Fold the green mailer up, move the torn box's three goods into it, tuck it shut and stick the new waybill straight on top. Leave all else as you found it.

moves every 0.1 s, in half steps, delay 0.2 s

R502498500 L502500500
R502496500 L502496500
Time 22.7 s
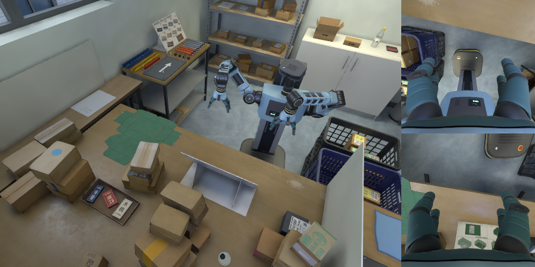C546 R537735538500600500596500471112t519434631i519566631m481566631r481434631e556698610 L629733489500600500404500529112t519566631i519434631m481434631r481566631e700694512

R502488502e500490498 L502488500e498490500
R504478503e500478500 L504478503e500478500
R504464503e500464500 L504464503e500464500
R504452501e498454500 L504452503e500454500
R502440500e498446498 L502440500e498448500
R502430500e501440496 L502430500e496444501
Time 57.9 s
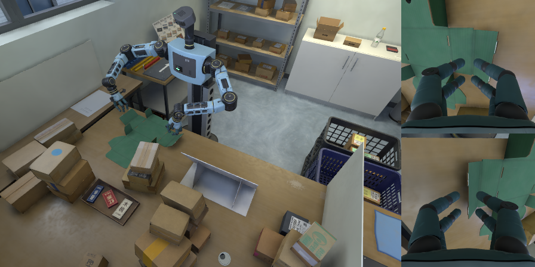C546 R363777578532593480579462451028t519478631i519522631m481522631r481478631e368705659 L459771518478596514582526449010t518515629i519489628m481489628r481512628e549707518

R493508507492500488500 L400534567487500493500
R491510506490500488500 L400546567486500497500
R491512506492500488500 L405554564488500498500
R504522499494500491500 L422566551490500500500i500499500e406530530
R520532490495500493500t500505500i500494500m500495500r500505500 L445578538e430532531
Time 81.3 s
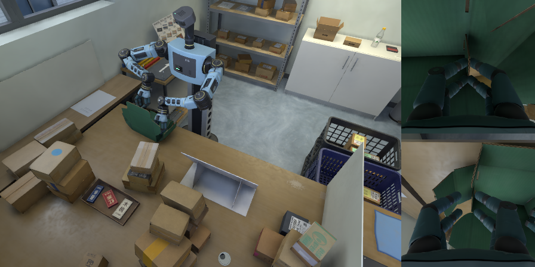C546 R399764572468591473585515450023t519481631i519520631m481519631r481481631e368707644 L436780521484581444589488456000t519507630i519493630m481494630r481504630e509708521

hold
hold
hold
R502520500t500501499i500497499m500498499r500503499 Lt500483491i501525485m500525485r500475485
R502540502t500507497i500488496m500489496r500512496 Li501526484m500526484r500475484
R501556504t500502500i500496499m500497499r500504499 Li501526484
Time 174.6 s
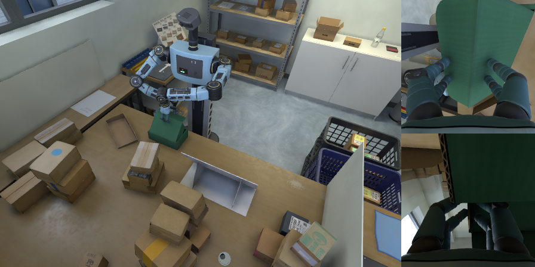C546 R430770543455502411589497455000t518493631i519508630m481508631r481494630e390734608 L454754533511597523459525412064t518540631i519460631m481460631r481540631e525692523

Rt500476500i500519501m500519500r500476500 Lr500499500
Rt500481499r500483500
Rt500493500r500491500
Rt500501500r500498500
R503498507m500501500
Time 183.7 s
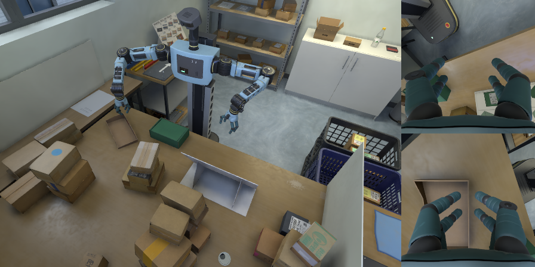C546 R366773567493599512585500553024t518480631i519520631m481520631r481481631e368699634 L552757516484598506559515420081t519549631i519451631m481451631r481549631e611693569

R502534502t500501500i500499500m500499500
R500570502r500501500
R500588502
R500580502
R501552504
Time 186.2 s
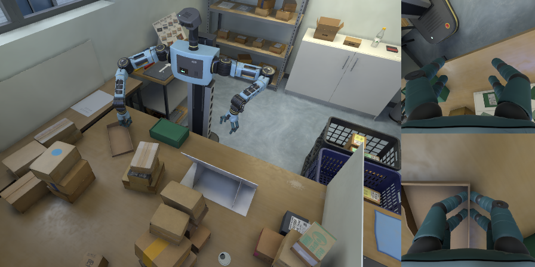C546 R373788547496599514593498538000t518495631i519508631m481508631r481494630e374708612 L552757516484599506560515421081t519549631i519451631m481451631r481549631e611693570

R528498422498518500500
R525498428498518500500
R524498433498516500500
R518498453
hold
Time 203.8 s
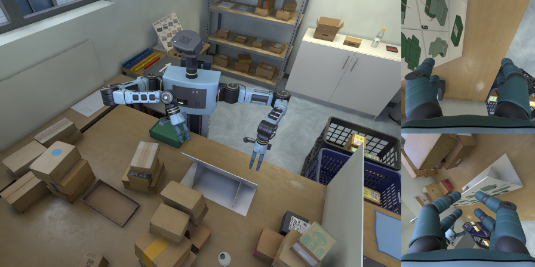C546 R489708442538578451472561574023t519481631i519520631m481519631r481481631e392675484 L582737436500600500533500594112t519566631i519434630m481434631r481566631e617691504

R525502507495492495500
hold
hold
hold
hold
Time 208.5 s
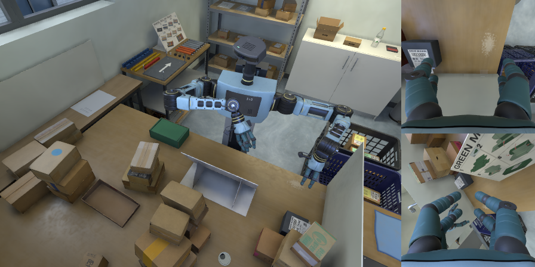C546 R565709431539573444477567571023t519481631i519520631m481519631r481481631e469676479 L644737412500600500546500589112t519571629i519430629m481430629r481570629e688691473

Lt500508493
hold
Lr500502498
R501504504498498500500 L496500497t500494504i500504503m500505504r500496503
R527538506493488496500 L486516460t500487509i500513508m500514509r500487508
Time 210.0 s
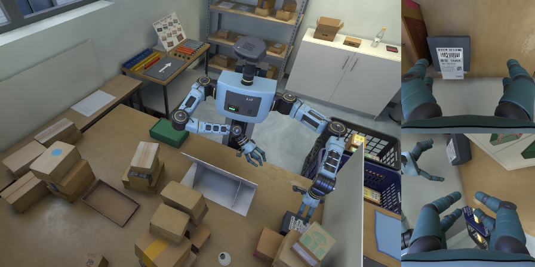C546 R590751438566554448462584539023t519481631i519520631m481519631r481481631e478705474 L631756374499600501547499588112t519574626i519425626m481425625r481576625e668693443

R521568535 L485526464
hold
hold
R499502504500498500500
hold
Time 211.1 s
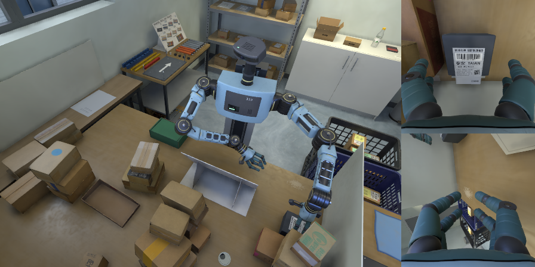C546 R596768446576547454460588524023t519481631i519520631m481519631r481481631e481723479 L627764363500600500547500588112t519575626i519425626m481424626r481575626e654696434

L499590504
L501580504
L499570504
L499556504t500490505i500511505m500513505r500488505
L497534504t500488505i500512505m500515505r500486505
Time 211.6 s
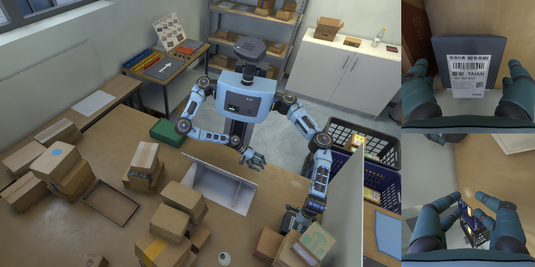C546 R596768446576547454460588524023t519481631i519520631m481519631r481481631e481723479 L628777363500600500547500588112t519575626i519425626m481424626r481575626e651702434

Lt499500500i500501500m500502501r500498501
Lt500491503i500516506m500517506r500484506
Lt500479506i500537509m500538509r500465508
Lt500466508i500554507m500556507r500447507
Lr500448506
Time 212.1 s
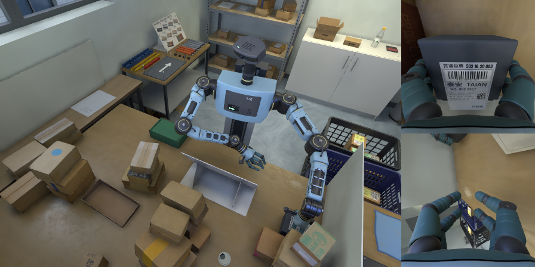C546 R596768446576547454460588524023t519481631i519520631m481519631r481481631e481723479 L627783363500600500547500588112t518573626i519426626m481426626r481574626e649705433

R500500500 Lr500449506
L503506517500506500500
L502492547500514500500e555480521
L505484585500524500500
L505484626500534500500r500449506
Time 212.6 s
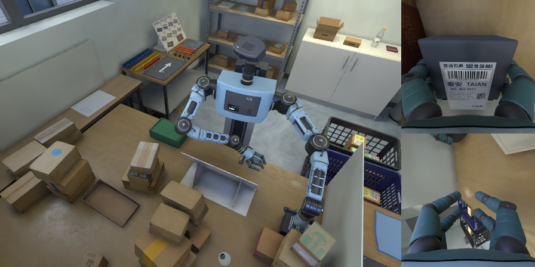C546 R596769446576547454460588524023t519481631i519520631m481519631r481481631e481723479 L627783363500600500548501588112t518570627i519428627m481428627r481570628e649705433

L506486648500546500500
L505486644500556500500
L501486625502564500500
L498488608502570500500
L497488604502572500500
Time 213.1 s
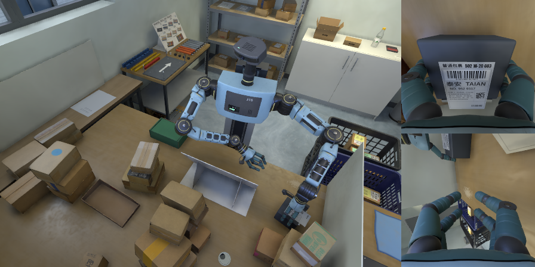C546 R597768446576547455459588524023t519481631i519520631m481519631r481481631e481723479 L629782385500600499570501571112t518568628i519427626m481427626r481569628e668701444

L499486604500572500500
L502486609500570500500
L504486609500570500500
L503488603500570500500
L500488588500570500500
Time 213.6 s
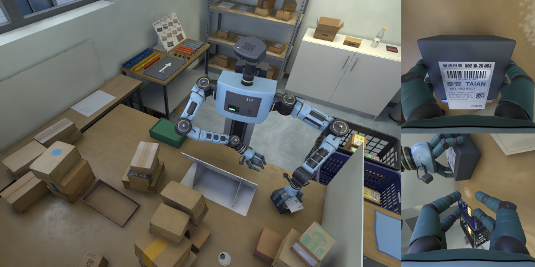C546 R596769446576547455460588524023t519481631i519520631m481519631r481481631e481723479 L629782405500600499596500529112t518568628i519427626m481427626r481568628e678698455

L500488578500570500500
L502488572502570500500
L501488564502570500500
L502488549500570500500
L502488531500570500500
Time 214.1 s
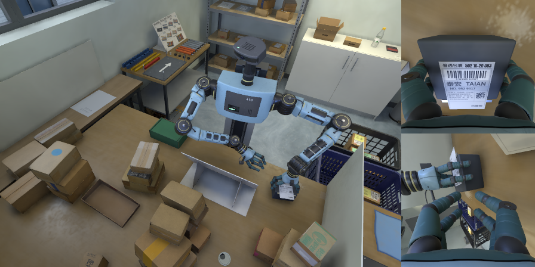C546 R596769446576547455460588524023t519481631i519520631m481519631r481481631e481723479 L629783421500600500598500480112t518568628i519427626m481427626r481569628e684696464

L501486516500570500500
L499486506500572500500
L495486503500572500500
L493486503500572500500
L493486503500572500500
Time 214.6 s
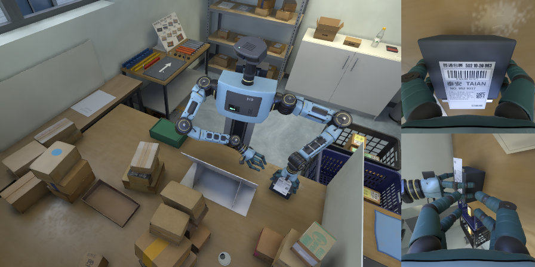C546 R597769446576547455459588524023t519481631i519520631m481519631r481481631e481723479 L630783426500600500577500436112t519568628i519428627m481428627r481569628e686695467

L496486501500570500500
L498486502500570500500
L498486502502570500500
L497486504502572500500
R499500504 L497486504500572500500
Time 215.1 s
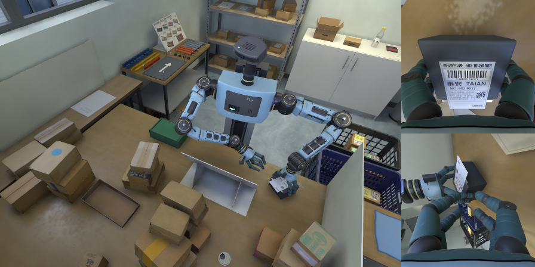C546 R596769446576547454460588524023t519481631i519520631m481519631r481481631e481723479 L630783426500600499537499407112t519568628i519428627m481428627r481569628e686695467

R502502500 L495486505500572500500
R511506496 L495486505500570500500
R527516487 L497486504500570500500
R541524480 L497486504500570500500
R550530476 L500486502500572500500
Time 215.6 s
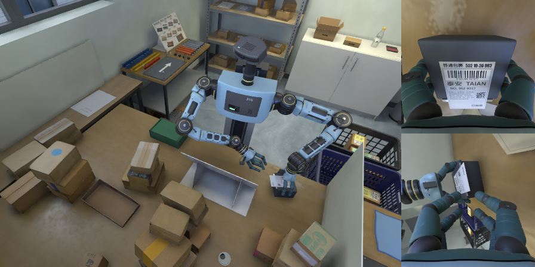C546 R598769445576547455460588524023t519481631i519520631m481519631r481481631e482723479 L630783426500600499488499401112t519569628i519428627m481428627r481569628e686695467

R543526478 L498490502500562500500
R528516485 L497498504500540498500
L497504504
R504502501 L497512505
L497516505
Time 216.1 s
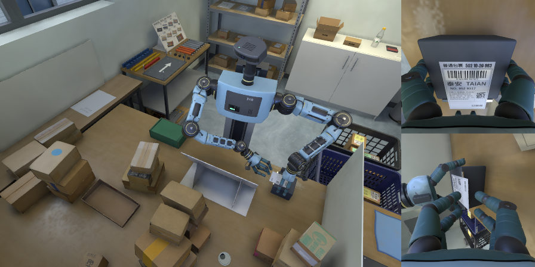C546 R606774440576547455460588524023t519481631i519520631m481519631r481481631e491726476 L630783425500600499451499413112t519569628i519428627m481428627r481569628e686695467

L497518505
L497516505502502500500
hold
hold
hold
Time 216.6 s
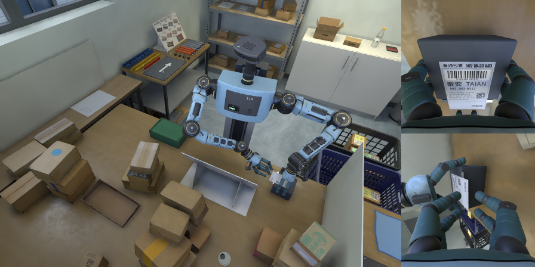C546 R606775440576547454460588524023t519481631i519520631m481519631r481481631e492726476 L630783425499600500448499414112t519569628i519428627m481428627r481570628e685695466

L499516506
hold
R498498500
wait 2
R515510489500502500500
R533520480500504500500
R544520472
R544512474t500505500i500495500m500494500r500505500
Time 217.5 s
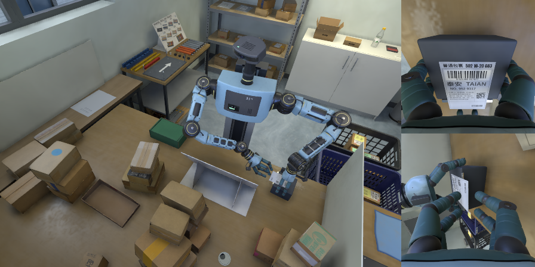C546 R607776439575547454460588524023t519481631i519520631m481519631r481481631e493726476 L629783425499600500448499415112t519569628i519428627m481428627r481570628e685695466

R530504482
R514498491t500505500i500495500m500494500
R502494498t500505500i500495500m500494500r500505500
Rt500505500i500495500m500494500
R498494502t500505500i500495500m500494500r500505500
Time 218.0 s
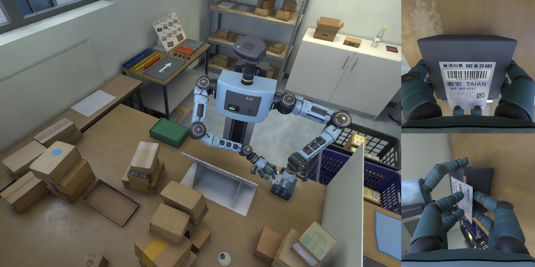C546 R613778435575547453460588525013t519486631i519515631m481513631r481485631e501728475 L629783425499600500448499415112t519569628i519428627m481428627r481570628e685695466

R498494502t500505500i500495500m500494500r500505500
R498494502t500505500i500495500m500495500r500505500
R497494504t500505500i500495500r500505500
Rt500502499i500497499m500495498r500503499
Rt500506496i500491495m500489494r500509495
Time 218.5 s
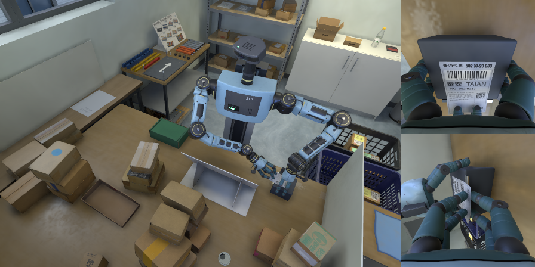C546 R613777435575547453460588525000t519493632i519508631m481507632r481491631e501727475 L629783425499600500448499415112t519569628i519428627m481428627r481570628e685695466

Rt500510494i500485492m500483490r500514492
R495496503i500486492m500483490r500515492
R483486511m500484491r500514493
R470474518i500487493m500485492
R460460524
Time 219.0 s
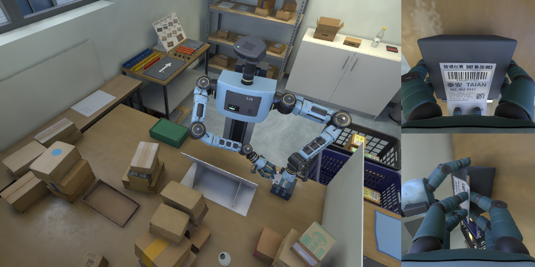C546 R613776436575547453460588525000t519494630i519506630m481504631r481493630e500727475 L629783425499600500448499415112t519569628i519428627m481428627r481570628e685695466

R456448528
R453434531
R450422533
R443416537
R432418543
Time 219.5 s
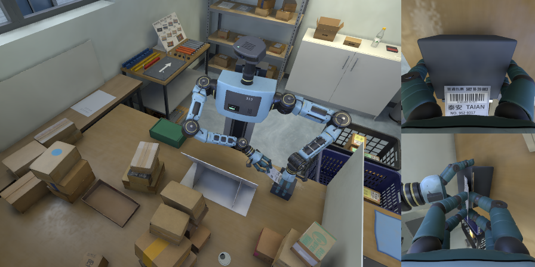C546 R605767441575547453460588525000t519494630i519506630m481504631r481493630e491722474 L629783425499600500448499415112t519569628i519428627m481428627r481570628e685695466

R416426552
R406436558e402454541
R427456546e423472539
Re456486526
hold
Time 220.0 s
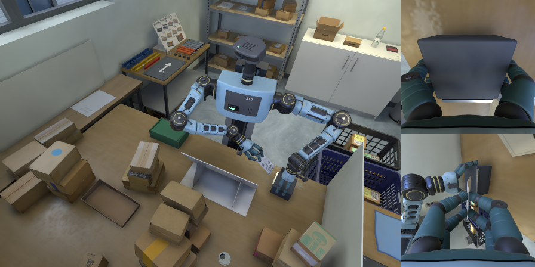C546 R590752450575547453460588525000t519494630i519506630m481504631r481493630e476711477 L629783425499600500448499415112t519569628i519428627m481428627r481570628e685695466

hold
hold
R500500502
L501514506500496498500
L501498506500484498500
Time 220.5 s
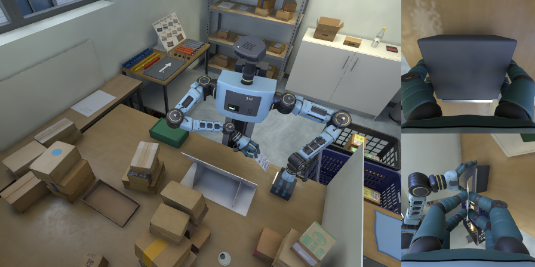C546 R586750452575547453460588525000t519494630i519506630m481504631r481493630e470710480 L629783425499600500448499415112t519569628i519428627m481428627r481570628e685695466

L501482506500470498500
L501478506500452500500
Ri500488494r500515492 L501478506500436500500
L498478508500428500500
L497480505500426498500
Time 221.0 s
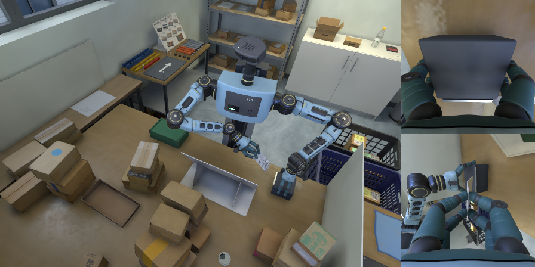C546 R587750452575547453460588525000t519494630i519506630m481504631r481493630e470710480 L629782425500600500462500408112t518569628i519428627m481428627r481570628e686695467

L497484504500428498500
L498486502500428498500
R497500504 L498486502500428500500
L499486504500428500500
L499486504500428500500
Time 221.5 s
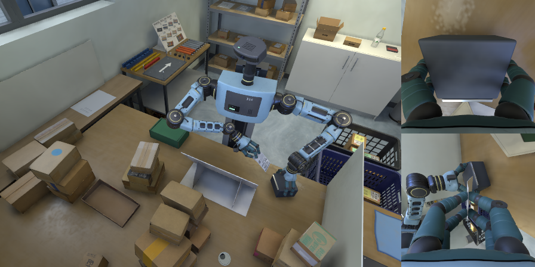C546 R586750452575547453460588525000t519494630i519506630m481504631r481493630e470710480 L630782426500600500512500401112t518569628i519428627m481428627r481570628e686695467

L499486506500430500500
L497486504500430498500
L497486504500430498500
L497486504500428498500
L497486504498428500500
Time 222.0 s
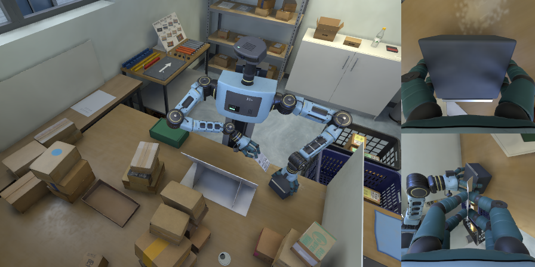C546 R587750452575547453460588525000t519494630i519506630m481504631r481493630e470710480 L630782426500600500559500419112t518569628i519428627m481428627r481570628e686695467

L498486502498430500500
L498486498500430500500
L498484481500430500500
L497484465500428500500
L496484450500428500500
